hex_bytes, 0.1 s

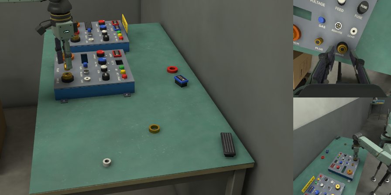R -272 540 1119, 0 100 -1, 49 -1 -87, 43. Base. Camera 664, 0 52 85, 100 -1 0

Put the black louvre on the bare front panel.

800800800800800800A408E37EE800
